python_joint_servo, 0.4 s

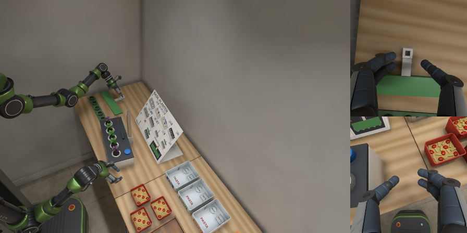R joints -16 2 127 31 -82 98, 553 -45 100, 65 3 -76, 4 -100 -1, 37, tips 0 -28 146, 12 26 147, -12 26 147. L joints 50 52 49 47 -101 60, 621 694 87, 40 13 -91, 33 -94 1, 49, tips 0 34 145, 12 -33 146, -12 -33 146. Torso joints 578. Base. Camera 590 -692 1221, 26 66 -71, 96 -26 11
right.servo_j([-0.285, 0.031, 2.211, 0.537, -1.423, 1.708])
right.gripper.move(0.037)
right.move_thumb(0.000, -0.028, 0.146)
right.move_index(0.012, 0.026, 0.147)
right.move_middle(-0.012, 0.026, 0.147)
left.servo_j([0.873, 0.913, 0.858, 0.825, -1.760, 1.041])
left.gripper.move(0.049)
left.move_thumb(0.000, 0.034, 0.145)
left.move_index(0.012, -0.033, 0.146)
left.move_middle(-0.012, -0.033, 0.146)
torso.move(0.578)
base.move(0.000, 0.000, 0.000)

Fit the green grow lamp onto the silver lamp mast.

right.move_thumb(0.000, -0.029, 0.146)
left.servo_j([0.871, 0.927, 0.808, 0.813, -1.739, 1.027])
